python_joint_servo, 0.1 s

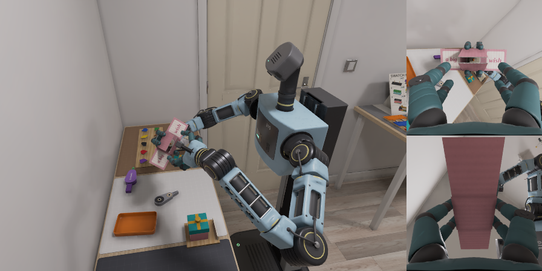R joints 57 29 -62 77 2 62 -54, 508 19 330, -14 86 50, -81 19 -55, 54, tips 19 -35 130, 19 35 131, -19 36 131, -19 -35 131. L joints 41 57 -20 125 -79 52 -62, 472 92 353, 40 -87 -28, -57 -47 67, 81, tips 19 49 131, 19 -48 131, -19 -48 131, -19 48 131. Torso joints 684. Base. Camera 522 814 841, -15 -84 -52, -98 18 -1
right.servo_j([0.987, 0.507, -1.083, 1.345, 0.042, 1.086, -0.945])
right.gripper.move(0.054)
right.move_thumb(0.019, -0.035, 0.130)
right.move_index(0.019, 0.035, 0.131)
right.move_middle(-0.019, 0.036, 0.131)
right.move_ring(-0.019, -0.035, 0.131)
left.servo_j([0.713, 0.990, -0.355, 2.175, -1.380, 0.910, -1.083])
left.gripper.move(0.081)
left.move_thumb(0.019, 0.049, 0.131)
left.move_index(0.019, -0.048, 0.131)
left.move_middle(-0.019, -0.048, 0.131)
left.move_ring(-0.019, 0.048, 0.131)
torso.move(0.684)
base.move(0.000, 0.000, 0.000)

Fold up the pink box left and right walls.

right.servo_j([0.987, 0.508, -1.083, 1.348, 0.042, 1.084, -0.946])
right.gripper.move(0.039)
right.move_thumb(0.019, -0.029, 0.130)
right.move_index(0.019, 0.026, 0.130)
right.move_middle(-0.019, 0.026, 0.130)
right.move_ring(-0.019, -0.025, 0.130)
left.servo_j([0.535, 1.059, -0.287, 2.291, -1.471, 0.714, -1.037])
left.gripper.move(0.080)
